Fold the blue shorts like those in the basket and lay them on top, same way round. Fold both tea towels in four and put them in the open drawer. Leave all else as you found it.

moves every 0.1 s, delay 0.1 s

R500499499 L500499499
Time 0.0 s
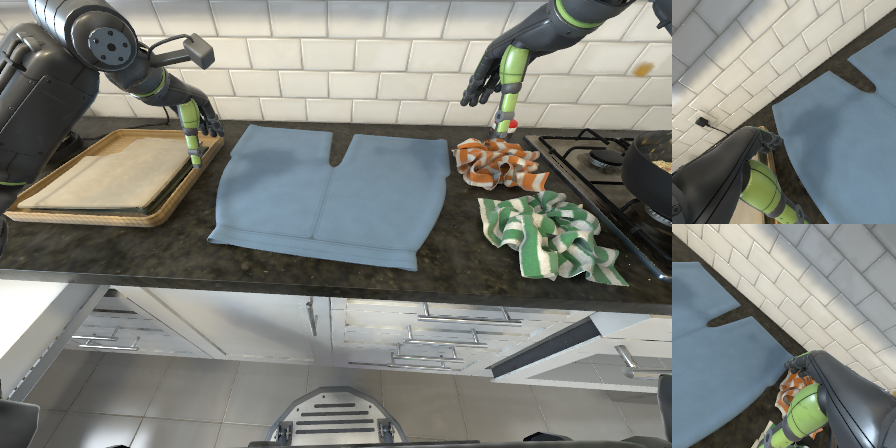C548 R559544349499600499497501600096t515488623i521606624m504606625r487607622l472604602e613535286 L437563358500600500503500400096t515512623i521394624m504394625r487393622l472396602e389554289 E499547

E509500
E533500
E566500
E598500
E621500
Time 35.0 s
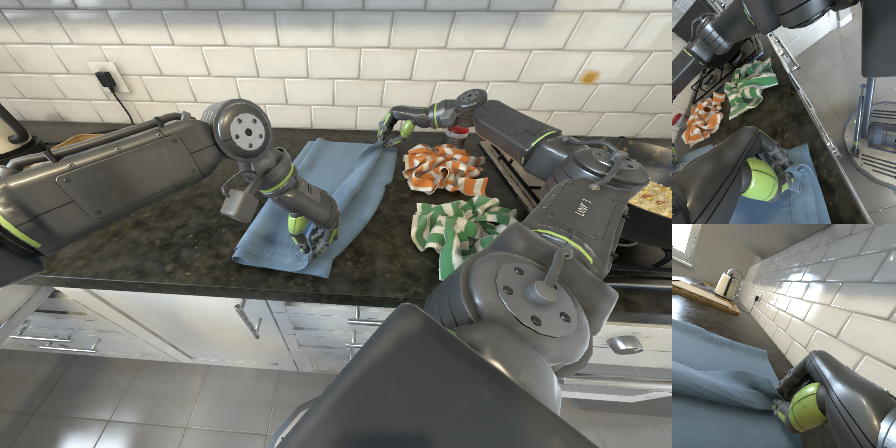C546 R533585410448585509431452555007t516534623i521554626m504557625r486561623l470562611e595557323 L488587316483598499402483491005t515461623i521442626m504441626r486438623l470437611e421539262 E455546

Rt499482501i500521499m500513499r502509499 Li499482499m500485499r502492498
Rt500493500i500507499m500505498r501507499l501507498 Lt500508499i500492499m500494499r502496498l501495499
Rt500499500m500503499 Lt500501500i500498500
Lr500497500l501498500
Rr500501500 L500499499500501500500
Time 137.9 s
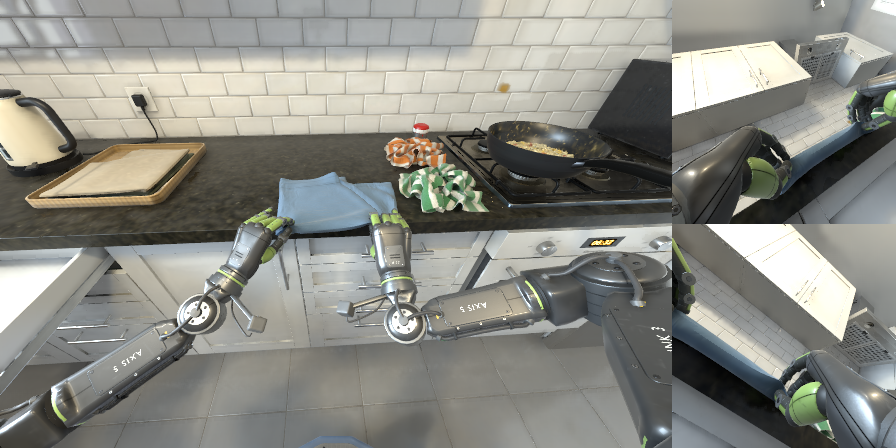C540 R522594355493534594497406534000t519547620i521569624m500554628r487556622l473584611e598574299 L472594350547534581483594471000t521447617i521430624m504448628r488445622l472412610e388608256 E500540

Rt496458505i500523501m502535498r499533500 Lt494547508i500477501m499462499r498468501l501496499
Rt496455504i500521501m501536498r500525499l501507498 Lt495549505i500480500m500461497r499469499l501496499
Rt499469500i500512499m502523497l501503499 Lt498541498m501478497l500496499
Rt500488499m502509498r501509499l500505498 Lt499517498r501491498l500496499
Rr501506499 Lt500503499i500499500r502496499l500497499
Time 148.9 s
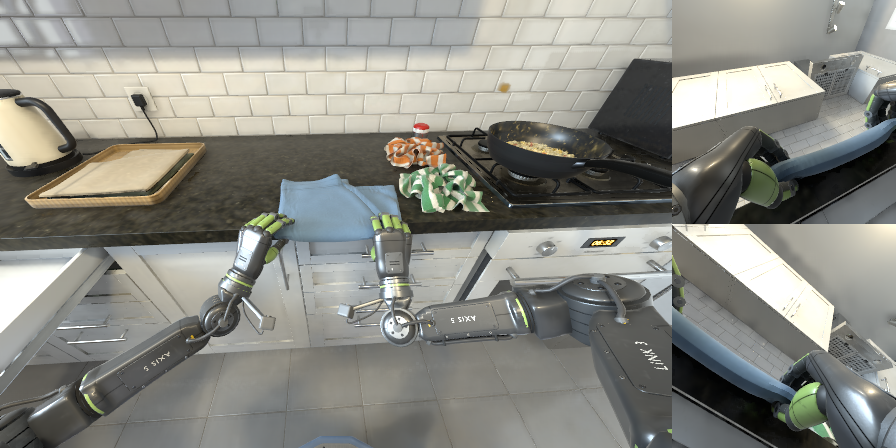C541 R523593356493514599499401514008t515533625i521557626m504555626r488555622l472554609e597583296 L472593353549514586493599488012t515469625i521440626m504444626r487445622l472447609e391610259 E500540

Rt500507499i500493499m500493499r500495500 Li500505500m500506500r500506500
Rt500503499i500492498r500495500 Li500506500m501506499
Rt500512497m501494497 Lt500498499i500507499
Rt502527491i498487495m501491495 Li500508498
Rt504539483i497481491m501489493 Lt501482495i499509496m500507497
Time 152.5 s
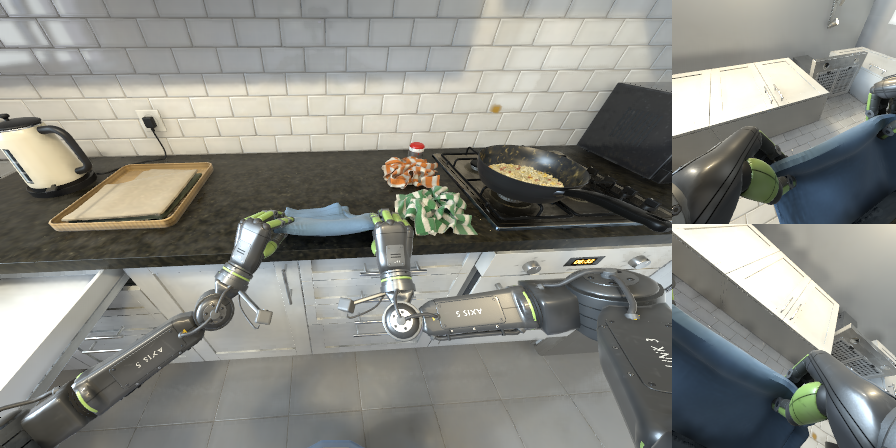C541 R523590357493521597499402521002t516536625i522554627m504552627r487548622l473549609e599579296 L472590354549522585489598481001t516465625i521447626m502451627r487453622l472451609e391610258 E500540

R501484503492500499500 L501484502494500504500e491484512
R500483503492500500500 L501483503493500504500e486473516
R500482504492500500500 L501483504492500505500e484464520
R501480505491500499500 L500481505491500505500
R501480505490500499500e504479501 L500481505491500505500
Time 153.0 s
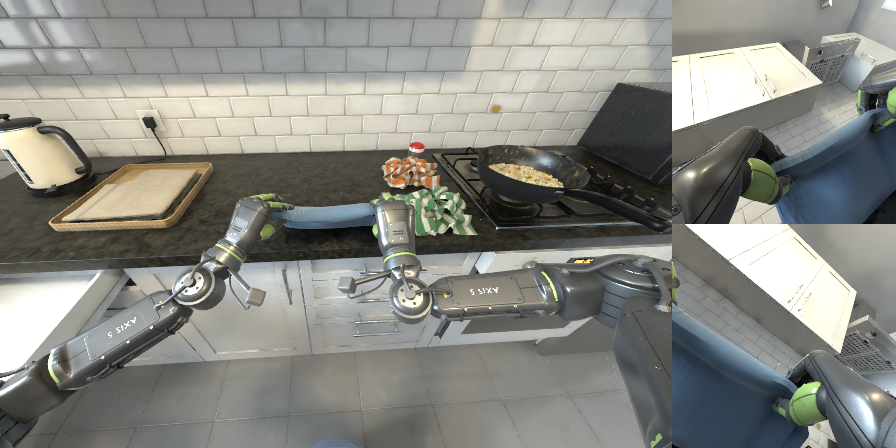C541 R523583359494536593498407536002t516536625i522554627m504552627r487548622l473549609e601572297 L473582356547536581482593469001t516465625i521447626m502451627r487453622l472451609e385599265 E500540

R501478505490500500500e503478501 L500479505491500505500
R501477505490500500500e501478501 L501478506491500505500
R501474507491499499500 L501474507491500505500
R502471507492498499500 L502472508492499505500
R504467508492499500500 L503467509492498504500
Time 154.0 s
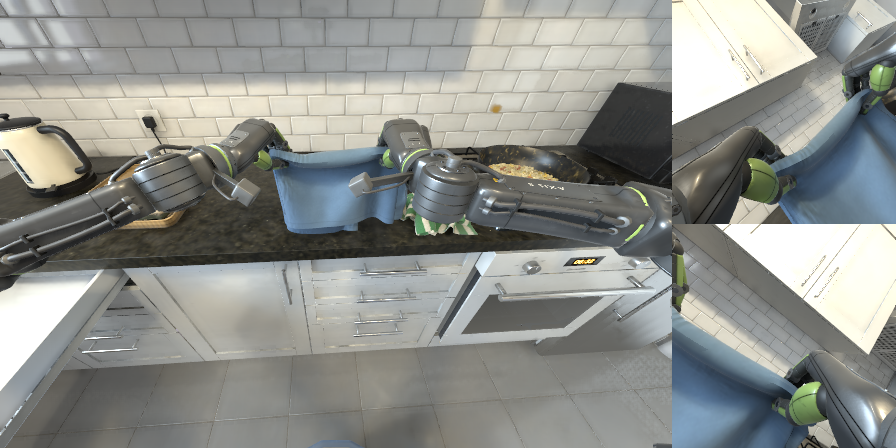C541 R525555369492566574493425566002t516536625i522554627m504552627r487548622l473549609e605547294 L474555367535566566469575442001t516466625i521447626m502451627r487453622l472451609e384557284 E500540

R508485516496495500500 L509485507496495502500t504461481e515483514
R509487517498493500500 L511488507498494501500e515488514
R510490517499492499500 L513490506499493500500e517491515
R510491518500492500500 L514490506500493500500
R511492520500492500500 L515492506500493501500
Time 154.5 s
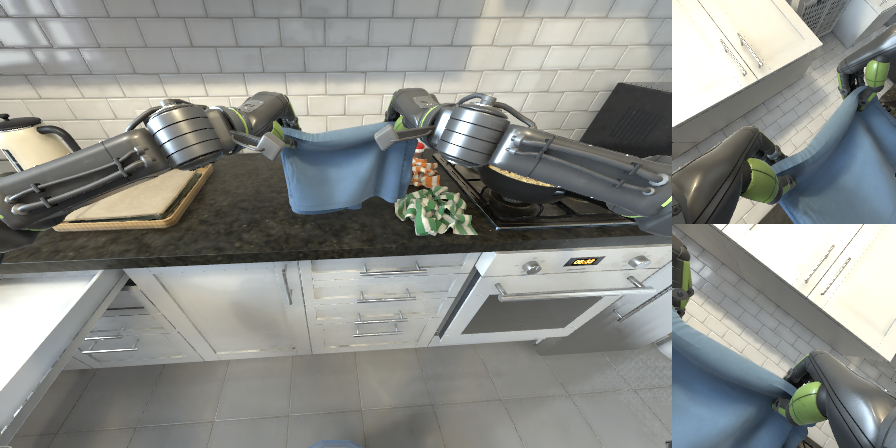C541 R529547379484572568483431570002t516536625i522554627m504552627r488547622l473549609e607543291 L480547372526572565474570433001t516466625i521447626m502451627r487453622l472451609e394548293 E500540

R511493521499492500500 L517492506499493501500
R511493521499493500500 L517493505499494500500
R511493521500493500500 L517494505500495500500
R511495521500494499500e494489502 L517495504500495500500
R511496521500494499500e492487503 L518495504499494500500
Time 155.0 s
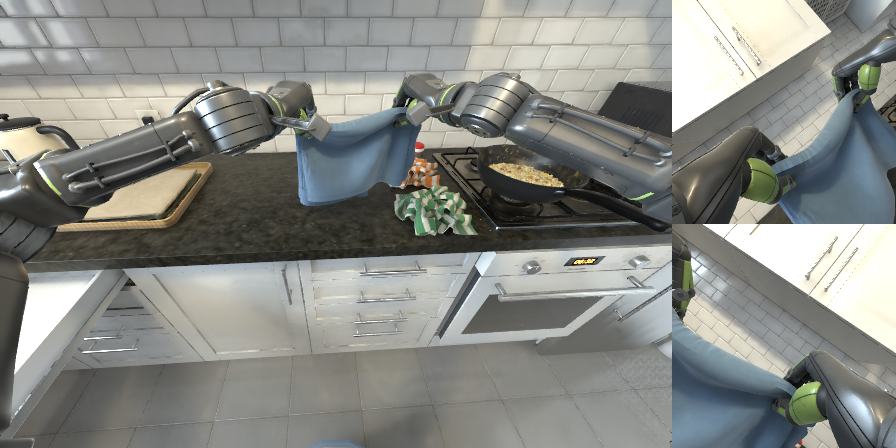C541 R534544390475573564474432568002t517536625i522554627m504552627r488547622l473549609e607541291 L488544375519573566480569430001t516466625i521447626m502451627r487453622l472451609e403545299 E500540

R511495520500494500500e491491505 L518496503499495500500
R511495520499495500500e488495509 L517497503500495500500
R511496521499495500500e487502511 L517497503500495501500
R510497521500495500500e486509513 L517497502499496500500
R510498520500496500500e484517517 L517497502499496500500
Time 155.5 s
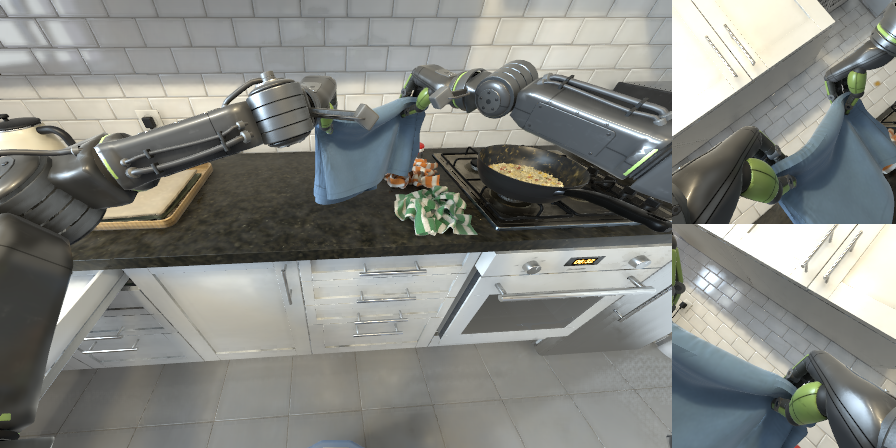C541 R540543403469574560466433566002t517536625i522554627m504552628r488547622l473549609e602537294 L498543378512574567487568428001t516466625i521447626m502451627r487453622l472451609e416541305 E500540

R509498518500496499500e482518516 L515498502500496500500
R505500510500497499500 L509498500
L502499498500499500500
hold
R499497497 L498498497
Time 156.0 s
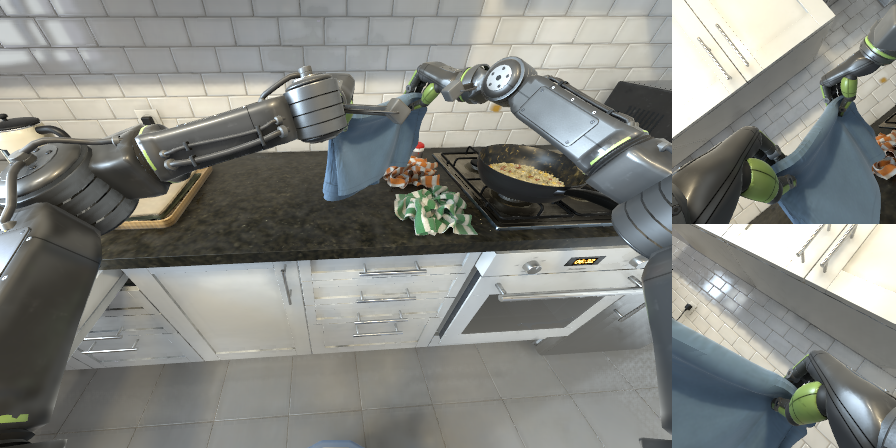C541 R544543410465574557462433564002t517536625i522554627m504552628r488547622l473549609e595543299 L504543379508574567491567426001t516465625i521447626m502451627r487453622l472451609e425540307 E500540

hold
hold
hold
hold
hold
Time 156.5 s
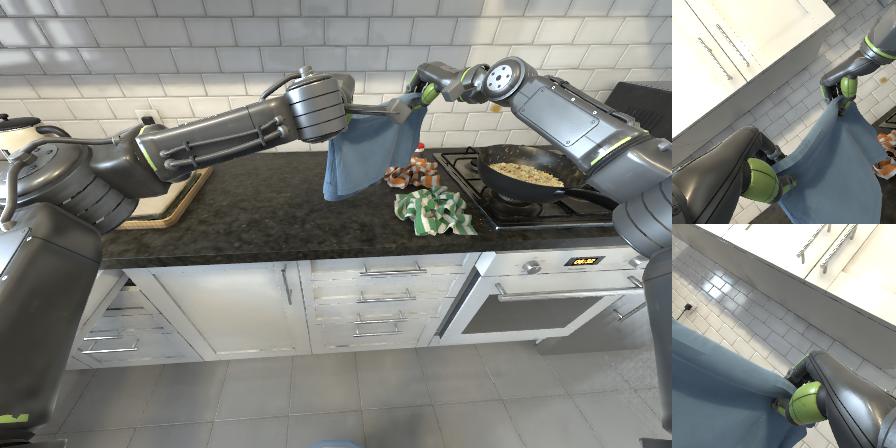C541 R544543410466574558462433564002t517536625i522554627m504552628r488547622l473549609e595543299 L504542379508574567491567427001t516465625i521447626m502451627r487453622l472451609e425540307 E500540

hold
hold
hold
hold
hold
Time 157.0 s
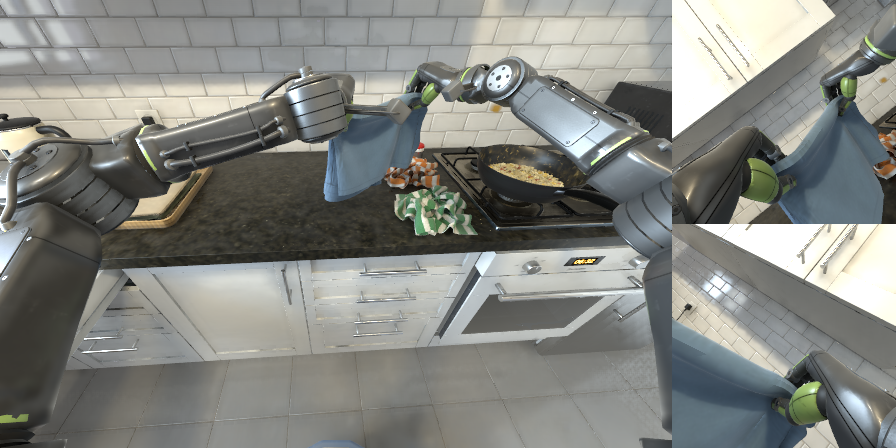C541 R544543410466574558462433564002t517536625i522554627m504552628r488547622l473549609e595543299 L504542379508574567491567427001t516465625i521447626m502451627r487453622l472451609e425540307 E500540

hold
hold
hold
hold
hold
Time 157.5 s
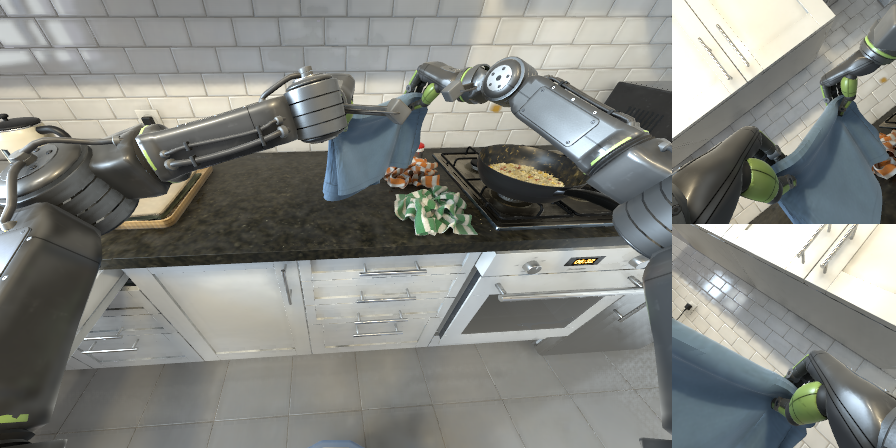C541 R544543410466574558462433564002t517537625i522554627m504552628r487548622l473549609e595543299 L504542379508574567491567427001t516465625i521447626m502451627r487453622l472451609e425540307 E500540

hold
hold
hold
hold
hold
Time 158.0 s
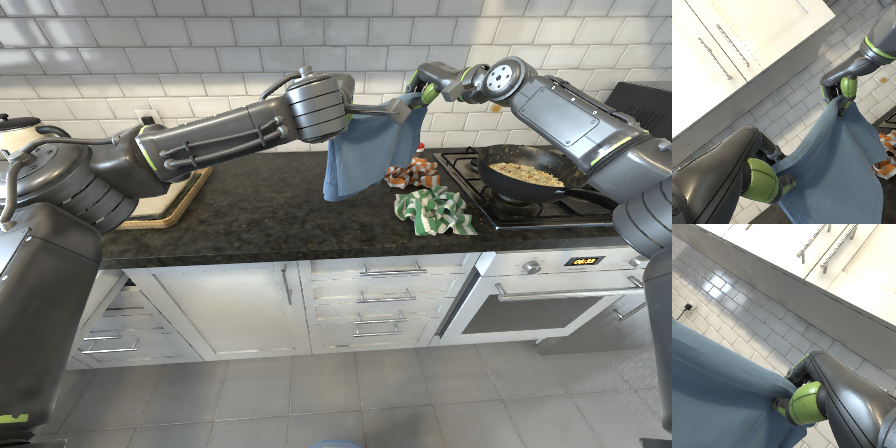C541 R544543410466574558462433564002t517536625i522554627m504552628r487548622l473549609e595543299 L504542379508574567491567427001t516465625i521447626m502451627r487453622l472451609e425540307 E500540

hold
hold
hold
hold
hold
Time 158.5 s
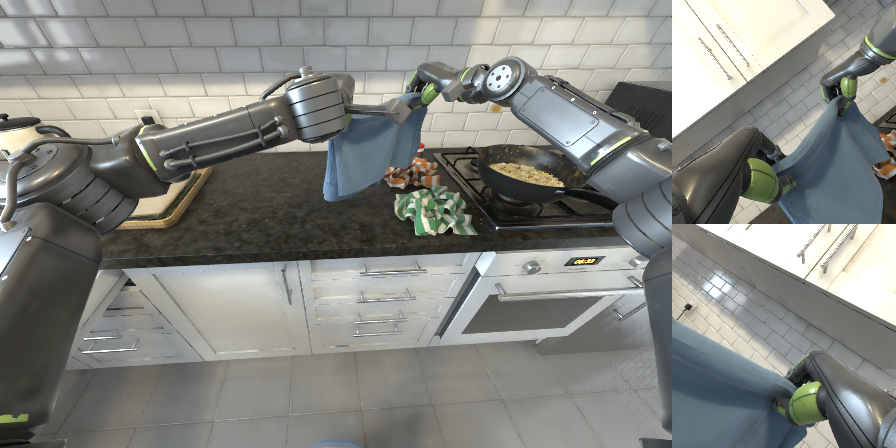C541 R544543410466574558462433564002t517537625i522554627m504552628r487548622l473549609e595543299 L504542379508574567491567427001t516465625i521447626m502451627r487453622l472451609e425540307 E500540

hold
hold
hold
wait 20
B502501504
B508503512
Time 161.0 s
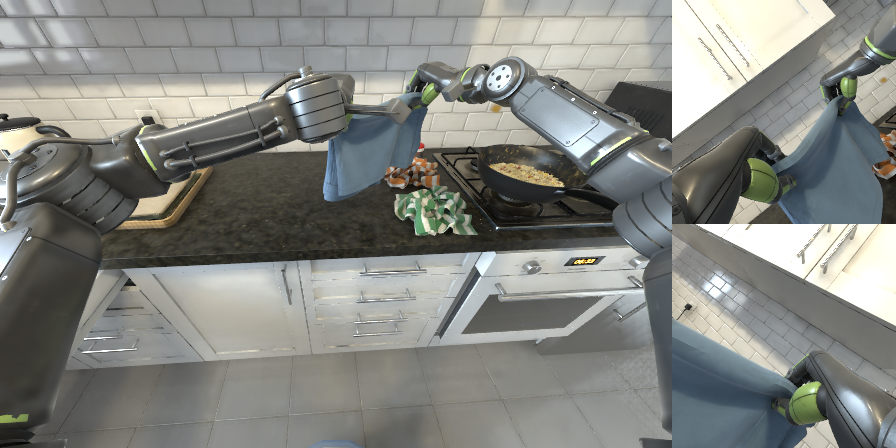C541 R544543410466574558462433564002t517537625i522554627m504552628r487548622l473549609e595543299 L504542379508574567491567427001t516465625i521447626m502451627r487453622l472451609e425540307 E500540

B515506523
B521509533
B527512542
B533514550
B537516557
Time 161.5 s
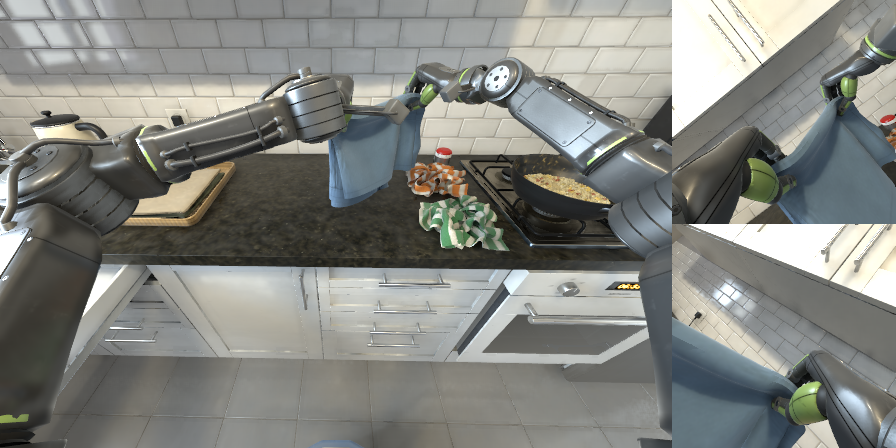C541 R543543411466574558462433564002t517537625i522554627m504552628r487548622l473549609e594543301 L503543380508574567491567427001t516465625i521447626m502451627r487453622l472451609e424540308 E500540

B541519565
B543520569
B546522574
B548523577
B549524579
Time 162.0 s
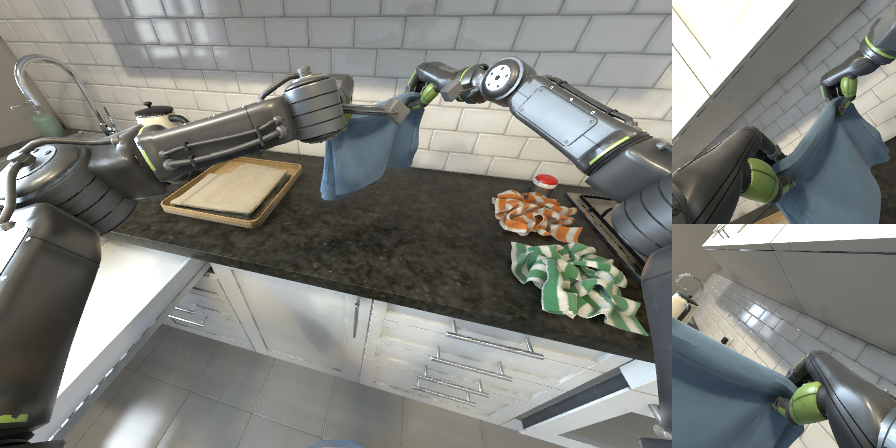C541 R544543410466574557462433564002t517537625i522554627m504552628r488547622l473549609e594543300 L503543379508574567491567426001t516465625i521447626m502451627r487453622l472451609e424540307 E500540

B549523578
B549523577
B547522575
B544521570
B541519566
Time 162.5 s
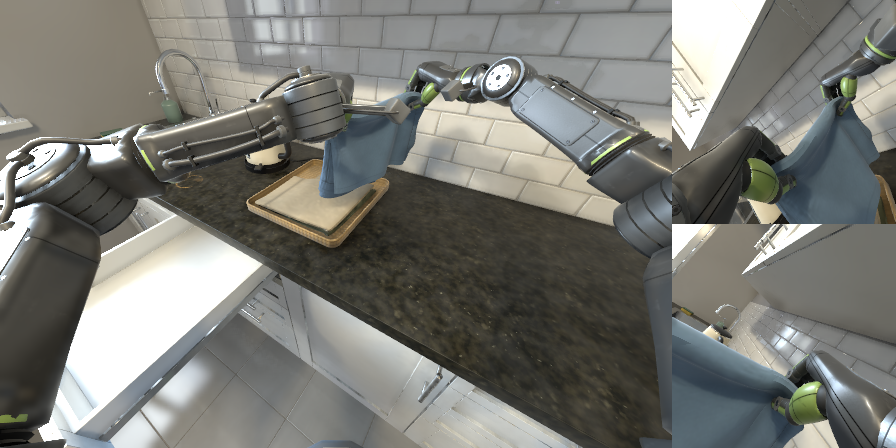C541 R544543410466574557462433564002t518537625i522554627m504552628r488547622l473549609e595543298 L504543379508574567491567426001t516465625i521447626m502451627r487453622l472451609e424540306 E500540

B537517560
B533515553
B528512544
B522509535
B516507525
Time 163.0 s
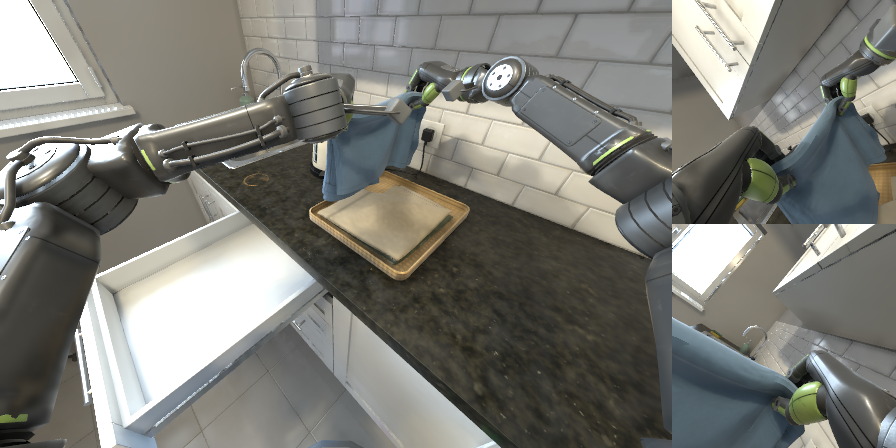C541 R544543410466574557462433564002t518537625i522554627m504552628r488547622l473549609e596542298 L504542379508574567491567426001t516465625i521447626m502451627r487453622l472451609e425540307 E500540

B510504515
hold
hold
hold
hold
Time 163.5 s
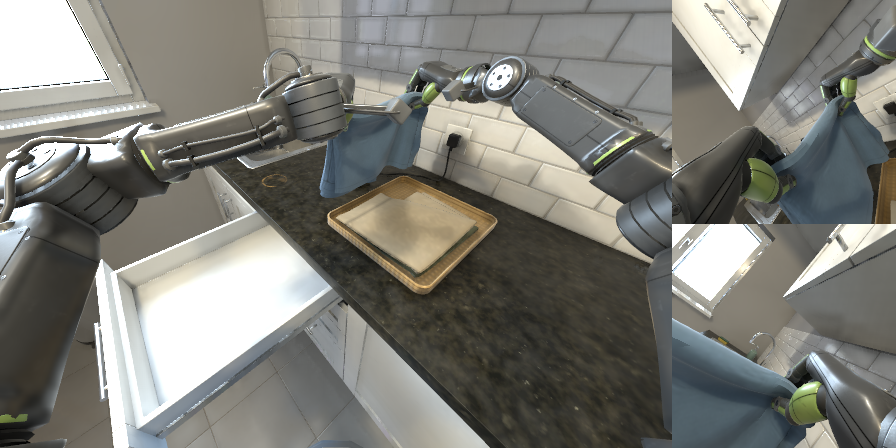C541 R544542410466574558462433564002t518537625i522554627m504552628r488547622l473549609e596542299 L504542379508574567491567427001t516465625i521447626m502451627r487453622l472451609e425540307 E500540

hold
hold
hold
hold
hold
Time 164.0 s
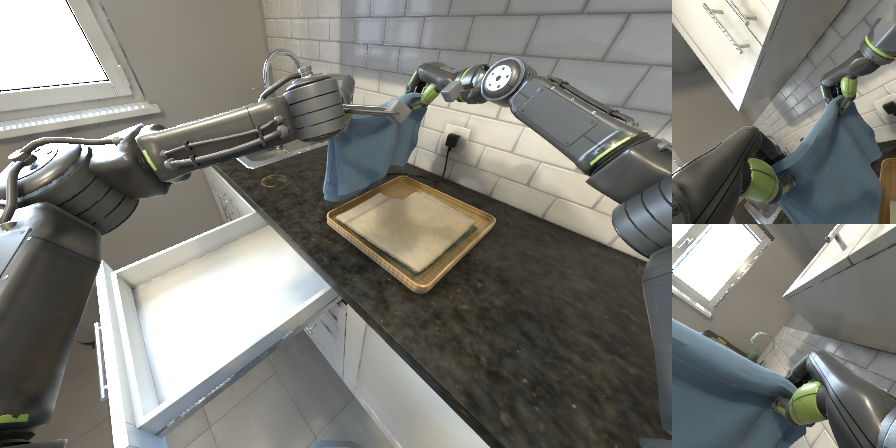C541 R544543410466574557462433564002t518537625i522554627m504552628r488547622l473549609e595543299 L504543379508574567491567426001t516465625i521447626m502451627r487453622l472451609e425540307 E500540

hold
L499499499
hold
hold
hold
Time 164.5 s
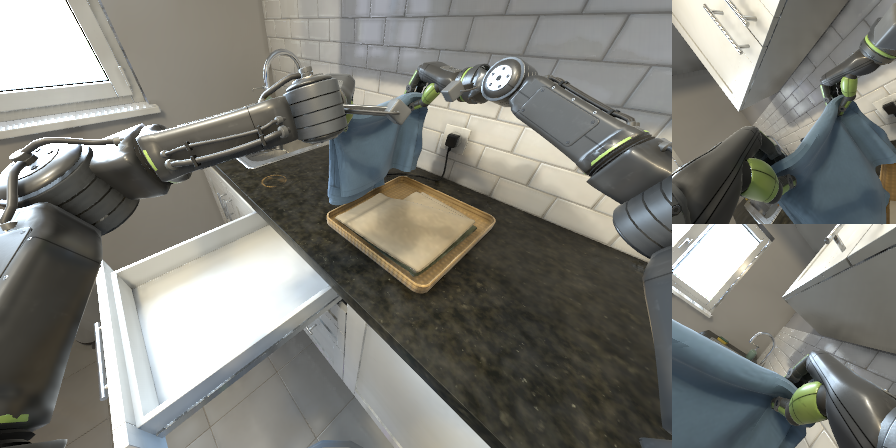C541 R544543410466574558462433564002t518537625i522554627m504552628r488547622l473549609e595543299 L504543380508574567491567427001t516465625i521447626m502451627r487453622l472451609e425540307 E500540

hold
E497504
E491514
E486522
E488519
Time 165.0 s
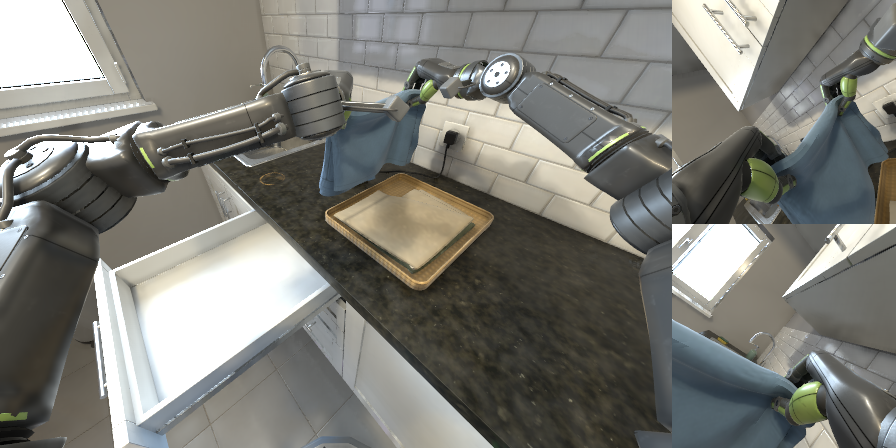C542 R540542411465574557461433563002t518537625i522554627m504552628r488547622l473549609e594542302 L501542380507574567492567426001t516465625i521447626m502451627r487453622l472451609e423539306 E499542

hold
hold
hold
hold
hold
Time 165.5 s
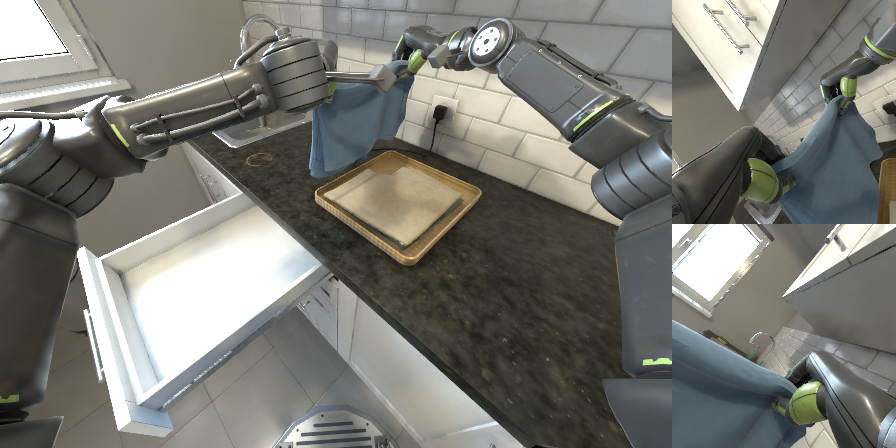C546 R534541413463574556459433562002t518537625i522554627m504552628r488547622l473549609e591541305 L496541380505574567495567426001t516465625i521447626m502451627r487453622l472451609e421538304 E497545

hold
hold
hold
hold
hold
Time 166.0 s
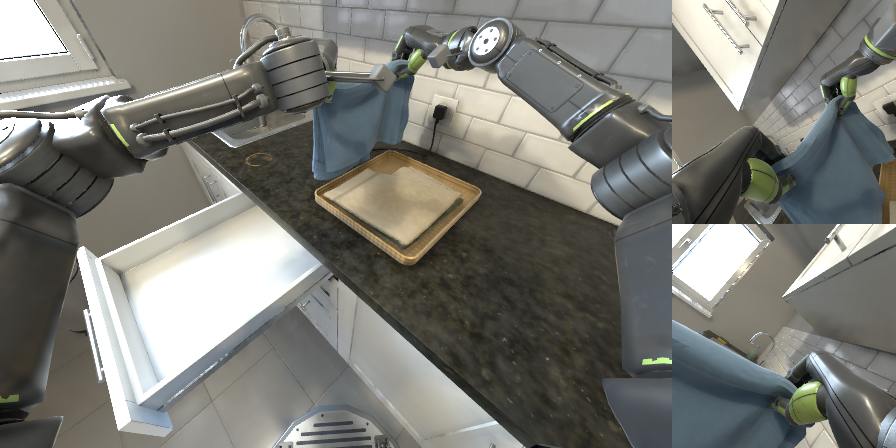C546 R534541413463574556459433562002t518537625i522554627m504552628r488547622l473549609e591541305 L496541380505574567495567426001t516465625i521447626m502451627r487453622l472451609e421538304 E497545

hold
hold
hold
hold
hold
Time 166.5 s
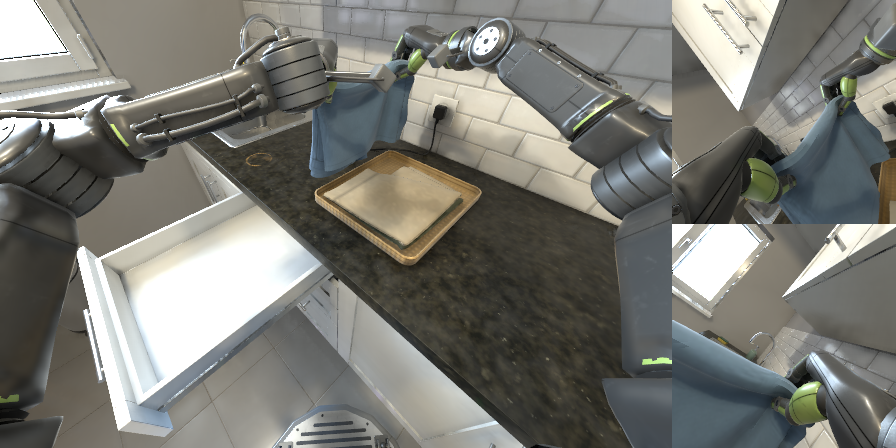C546 R534541413463574556459433562002t518537625i522554627m504552628r488547622l473549609e591541305 L496541380505574567495567426001t516465625i521447626m502451627r487453622l472451609e421538304 E497545

hold
hold
hold
hold
hold
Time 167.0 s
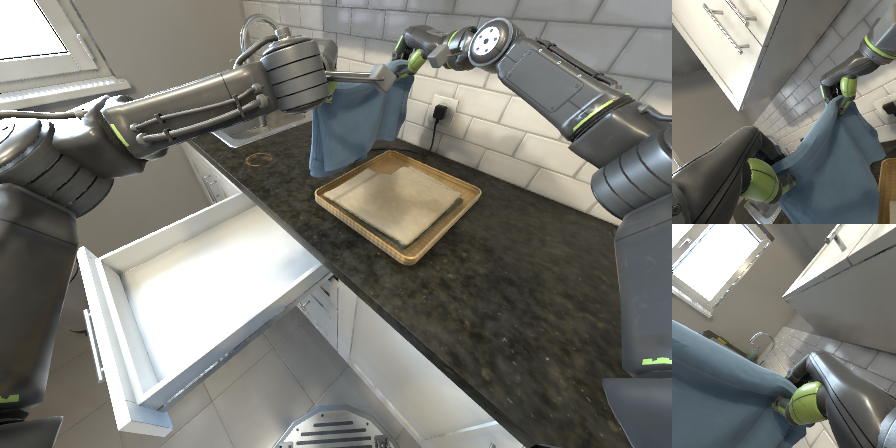C546 R534541413463574556459433562002t518537625i522554627m504552628r488547622l473549609e591541305 L496541380504574567495567426001t516465625i521447626m502451627r487453622l472451609e421538304 E497545

hold
hold
hold
hold
hold
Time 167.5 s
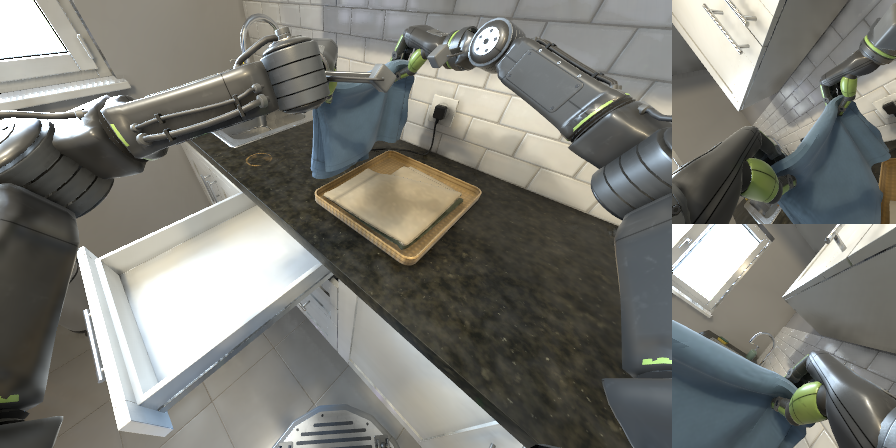C546 R534541413463574556459433562002t518537625i522554627m504552628r488547622l473549609e591541305 L496541380505574567495567426001t516465625i521447626m502451627r487453622l472451609e421538304 E497545

hold
hold
hold
hold
hold
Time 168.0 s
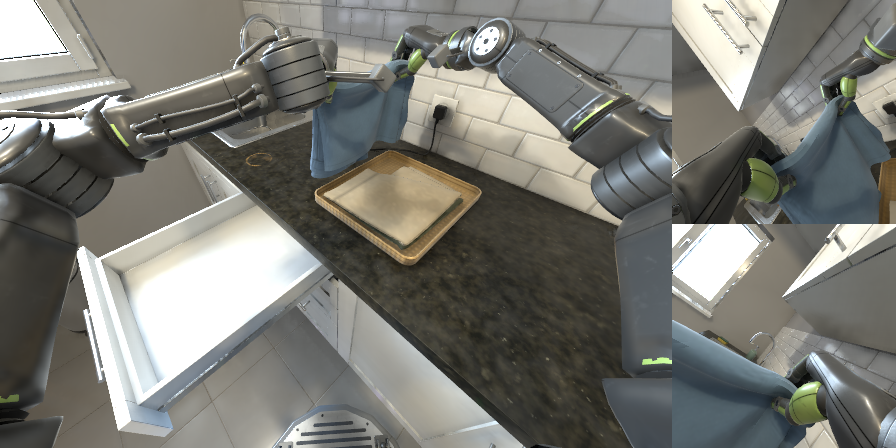C546 R534541413463574556459433562002t518537625i522554627m504552628r488547622l473549609e591541305 L496541380505574567495567426001t516465625i521447626m502451627r487453622l472451609e421538304 E497545

hold
hold
hold
hold
hold
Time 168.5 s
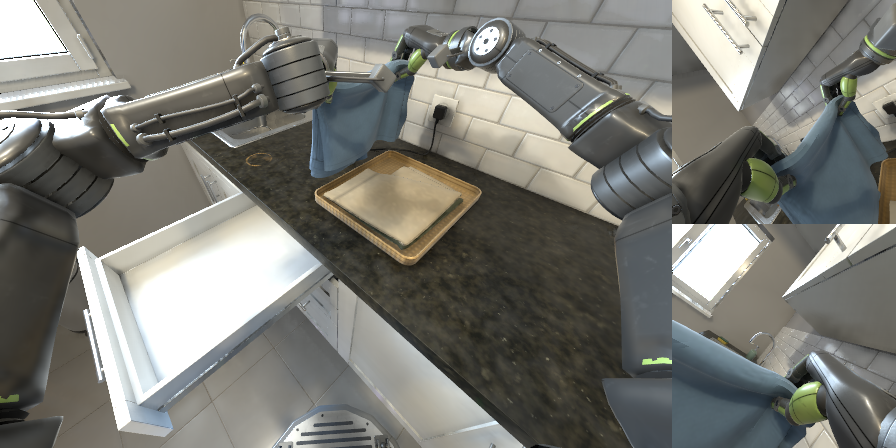C546 R534541413463574556459433562002t518537625i522554627m504552628r488547622l473549609e591541305 L496541380504574567495567426001t516465625i521447626m502451627r487453622l472451609e421538304 E497545

hold
hold
hold
hold
hold
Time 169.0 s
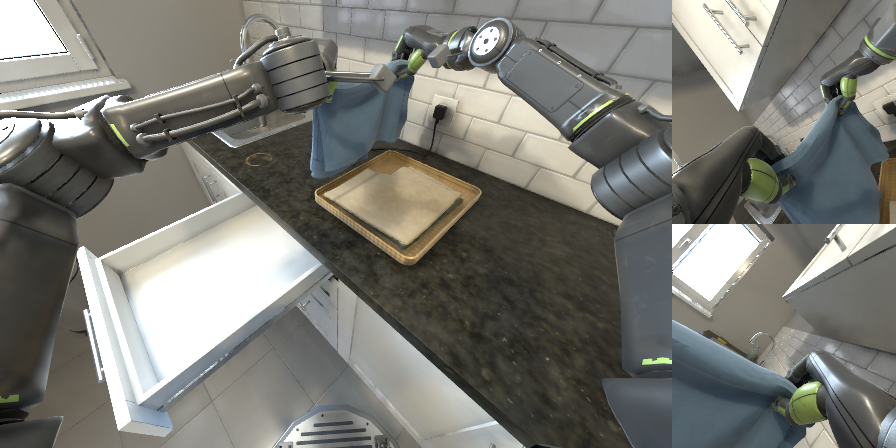C546 R534541413463574556459433562002t518537625i522554627m504552628r488547622l473549609e591541305 L496541380504574567495567426001t516465625i521447626m502451627r487453622l472451609e421538304 E497545

hold
hold
hold
hold
hold
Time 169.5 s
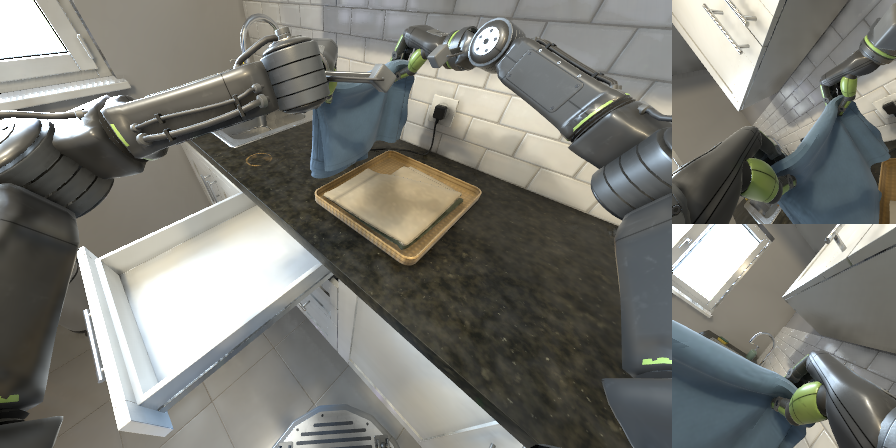C546 R534541413463574556459433562002t518537625i522554627m504552628r488547622l473549609e591541305 L496541380504574567495567426001t516465625i521447626m502451627r487453622l472451609e421538304 E497545

hold
hold
hold
hold
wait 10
R498503502 L498503502
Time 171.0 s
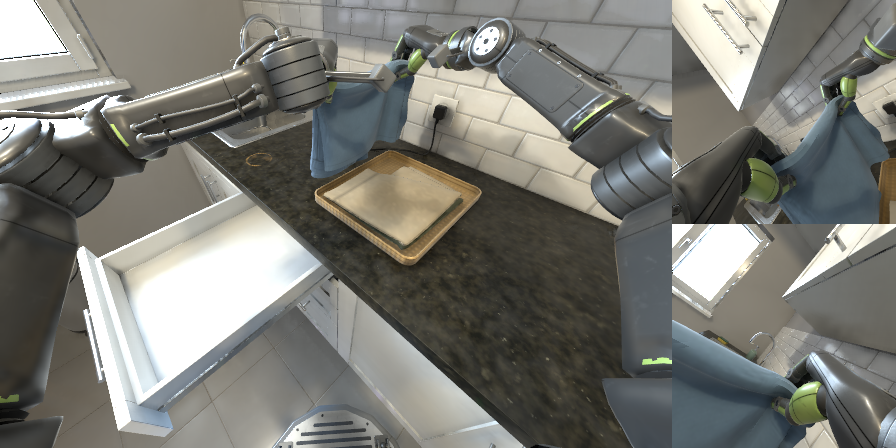C546 R534541413463574556459433562002t518537625i522554627m504552628r488547622l473549609e591541305 L496541380504574567495567426001t516465625i521447626m502451627r487453622l472451609e421538304 E497545

R497508506 L497508506
R497511508500501500500 L497510507
R499510507 L498510506
R500510504 L500510504
R499509502 L500510502
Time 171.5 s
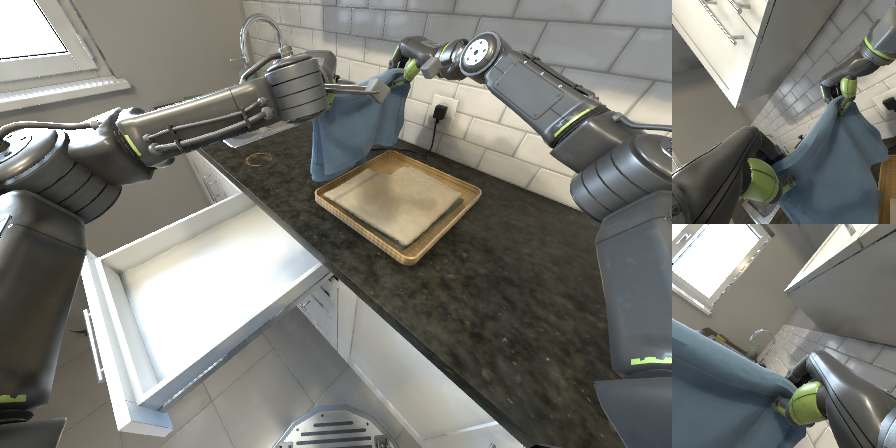C546 R534546417463574556459433562002t518537625i522554627m504552628r488547622l473549609e589544307 L496546384505574567495567426001t516465625i521447626m502451627r487453622l472451609e421541304 E497545

R500510500 L500510500
R500511498 L499511498
R501513496500499500500 L501513496
R503513495500498500500 L503513494e501505501
R504513494500498500500 L505514493
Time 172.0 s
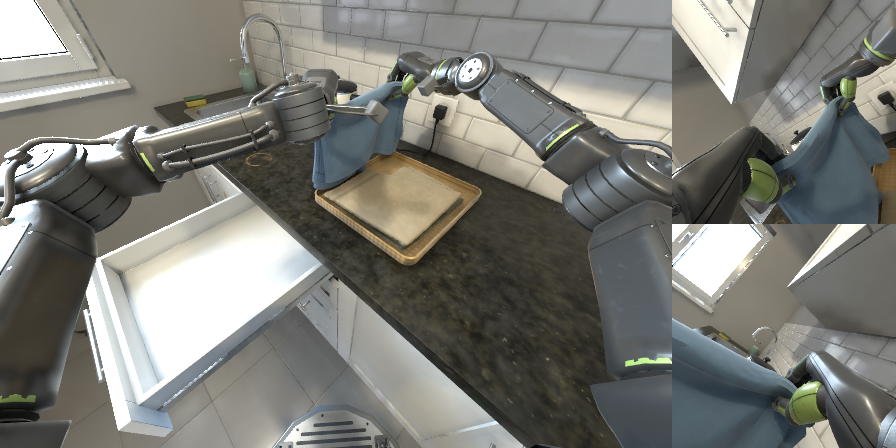C546 R534554417462574555458433561002t518537625i522554627m504552628r488547622l473549609e589549308 L496553384505574567495567426001t516465625i521447626m502451627r487453622l472451609e421545305 E497545

R505513493500498500500 L506513492
R506513492500498500500 L507513491
R506512492500498500500 L507512490
R508511491500498500500 L508512489
R508510489500498500500 L510511489
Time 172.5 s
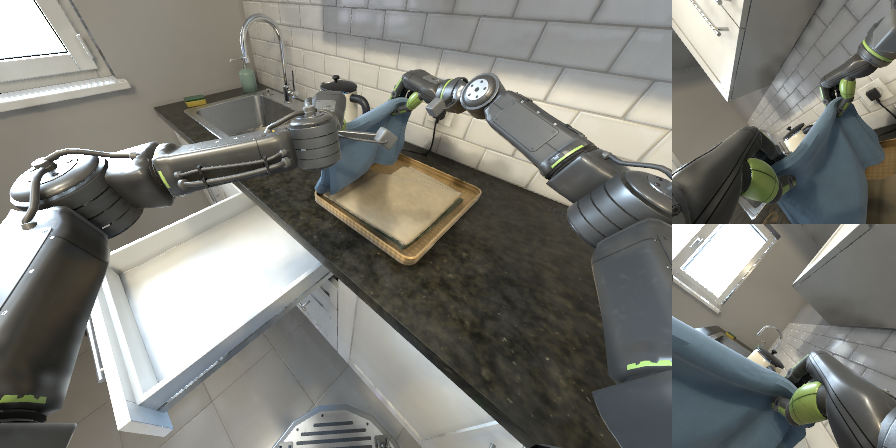C546 R538561414460574554456433560002t518537625i522554627m504552628r488547622l473549609e594555306 L501561380505574567495567426001t516465625i521447626m502451627r487453622l472451609e422549306 E497545

R511510488500498500500 L511510488
R511510488500498500500e511507493 L512510486
R511510487500498500500 L512511486
R512510487500498500500 L512511486e512504503
R512511487500498499500 L512512486499500500500e510502502
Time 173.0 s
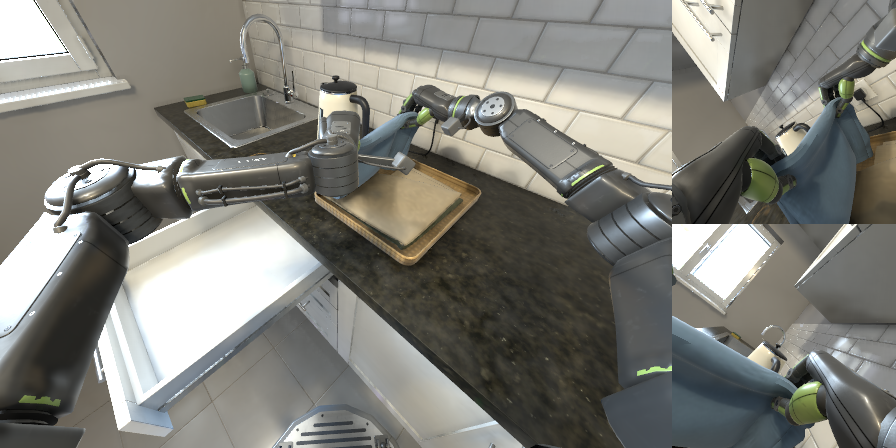C546 R544568408458574552454433558002t518537625i522554627m504552628r488547622l473549609e601560301 L507568374505574567495567426001t516465625i521447626m502451627r487453622l472451609e427553308 E497545

R511511487 L512511486
R511513486499499499500 L511512486499501500500
R512509487499499500500 L512509487499501500500
R511511487 L511512487
R510511488499499499500 L510512488499501500500
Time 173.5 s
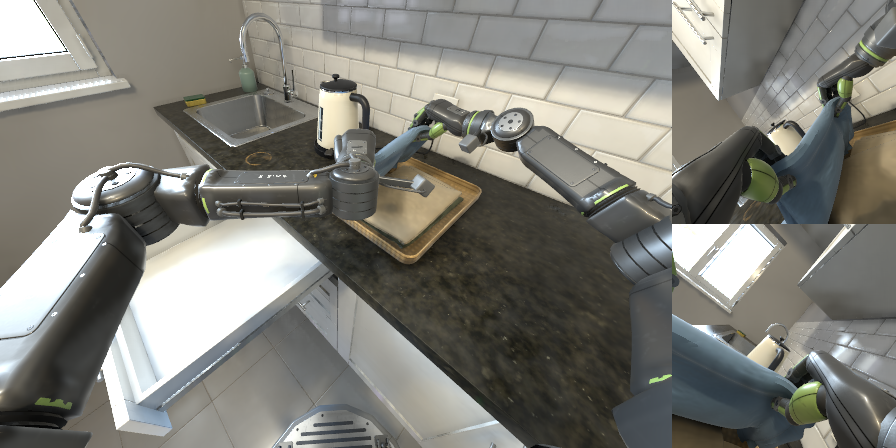C545 R552575401458575551452434558002t518537625i522554627m504552628r488547622l473549609e609565294 L515575366505575566494566425001t516465625i521447626m502451627r487453622l472451609e434555309 E497545

R507506493 L506506492
R501501497 L501501496
hold
hold
hold
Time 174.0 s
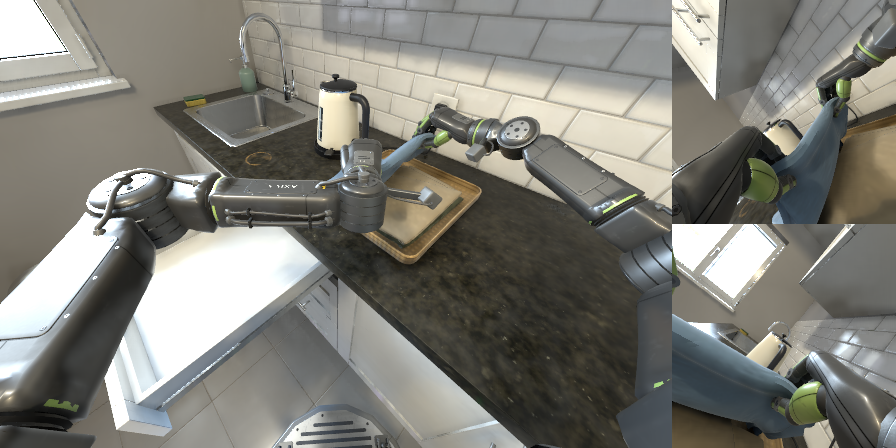C545 R553577399458576550451435558002t518537625i522554627m504552628r488547622l473549609e610566292 L517577364506575565493566425001t516465625i521447626m502451627r487453622l472451609e435556309 E497545

hold
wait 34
R505503494 L504504494
R510509489500499500500e507503492 L510509490499501500500
R513511487499499500500e508504490 L512511488
R512509488499499499500 L511511488499500500500
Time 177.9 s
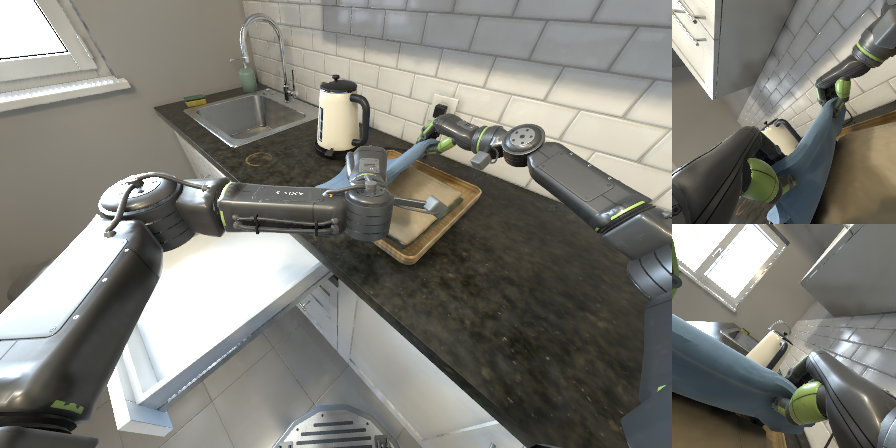C545 R557581397458576549451435558002t518537625i522554627m504552628r488547622l473549609e612568290 L520580362506576565492565424001t516465625i521447626m502451627r487453622l472451609e437558310 E497545

R510510489 L510511488499501500500
R510509489 L509509489
R510509489 L510509489499501500500
R511508490499500499500 L510509490
R510508490 L510508490499501500500
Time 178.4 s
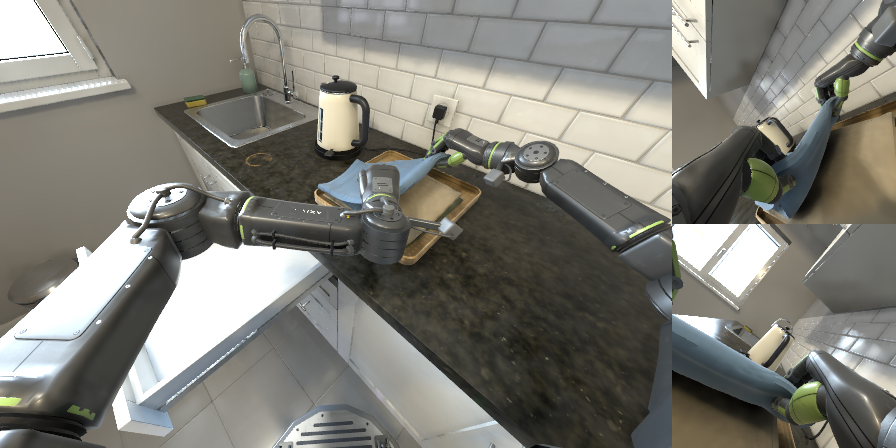C545 R563587391458577548450436558002t518537625i522554627m504552628r488547622l473549609e616571284 L527587357507577563491564423001t516465625i521447626m502451627r487453622l472451609e443562310 E497545

R509508491 L508508490
R508507491 L508508490
R508507491499500499500 L508507491499501500500
R508507491 L508507491e509512498
R508505492 L508507491e509517497
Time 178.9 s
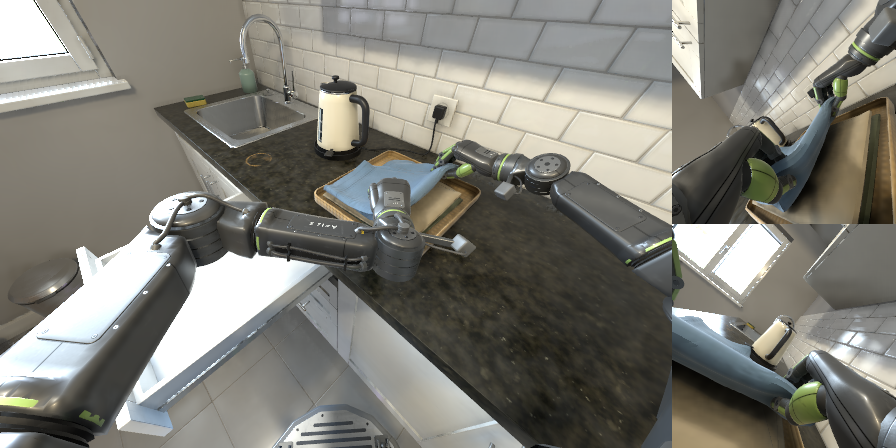C545 R568592387459578547449437559002t518537625i522554627m504552628r488547622l473549609e619572279 L532592352508578562490563423001t516465625i521447626m502451627r487453622l472451609e448566310 E497545

R508506492 L507506491499500500500e507510498
R508506492499500499500 L507505492499501500500e508507498
R508506492 L507506492e507508498
R507505493 L506506492e508511497
R504503495 L504503494
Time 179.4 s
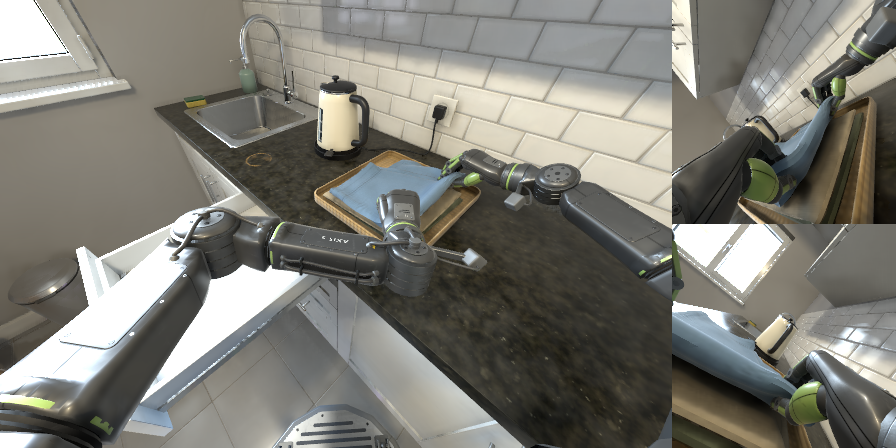C545 R573596383459579547448438559002t518537625i522554627m504552628r488547622l473549609e621573275 L536596348508579561489562422001t516465625i521447626m502451627r487453622l472451609e452572308 E497545

hold
R499498499
hold
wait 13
Rt502537482i497477490m501486492 Lt503463483i498523490m503511493
Rt500524490i498488495m500496496r499508501l499506501 Lt502476490i499512495m502502496r500492501l498493501
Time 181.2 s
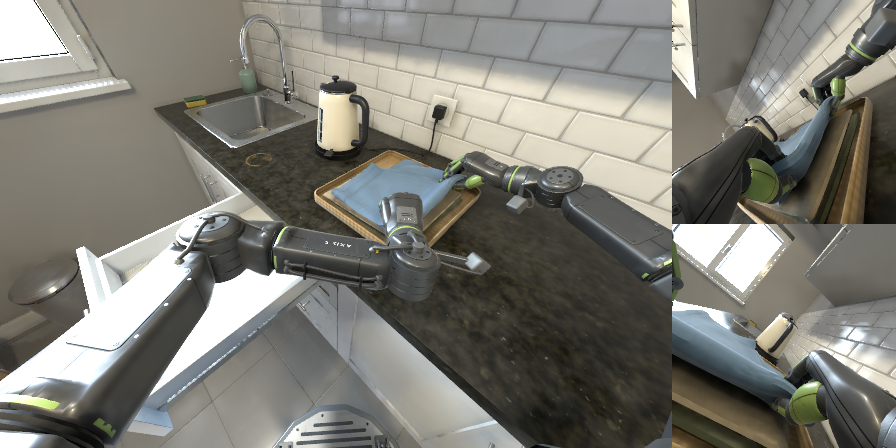C545 R574597382459579547448438559002t518537625i522554627m504552628r488547622l473549609e622574274 L537597348508578561489562422001t516465625i521447627m502451627r487453622l472451609e453574308 E497545

Rt498500498i499507499m500511498r499519501l497520501 Lt499499498i500493499m500487499r499483501l498483501
Rt497484499i499517499m500517499r499525499l500526500 Lt498515500i500482500m498482499r499477501l500476500
Rt497480499i500518499m500519498r501518499 Lt498519500i500480499m500479500r501480499
Rt498480500i500515499m500514499r501510499 Lt499518500i500484498m500486499r501489498
Rt499490499i500506499m500506499r501504500l501503499 Lt500506500i500494499r501495499l501495499
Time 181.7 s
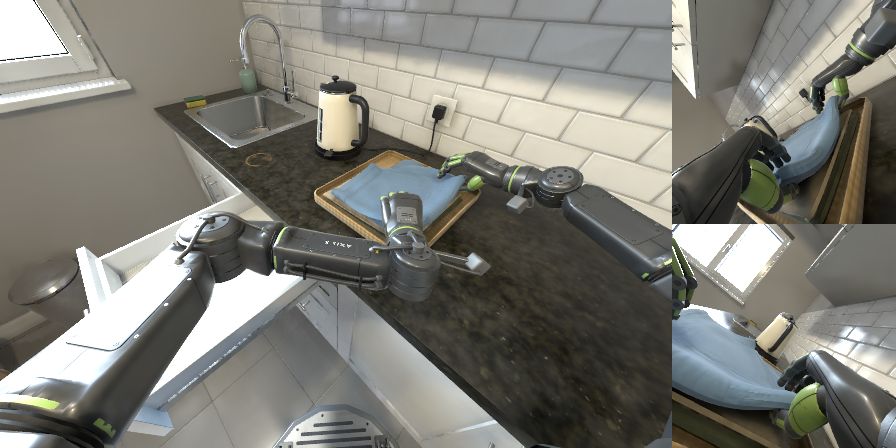C545 R574597383459579547448438559035t515522624i521572626m504571626r487572622l472575610e622574274 L537597348508579561489562422035t515478625i521428626m504429626r487428622l471427610e453574308 E497545

Rt500499500i500501500 Li500499500
Rt500503500 Lt500498500i500502500r500499500l501498500
hold
L499498499i500501500m500501500
R499497499 L499497499
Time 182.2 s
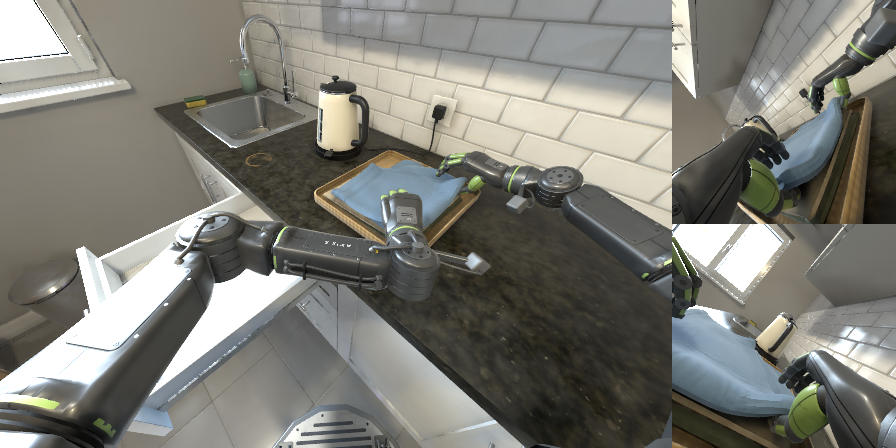C545 R574597383459579547448438559042t515518624i521575626m504575625r488575622l473577609e622574274 L537597348508579561489562422040t515481624i521426625m504425625r487425622l472423609e453574308 E497545

hold
R500497498 L499498498
R501497496 L500498496
R502498494 L501498493
R504498493 L502498491
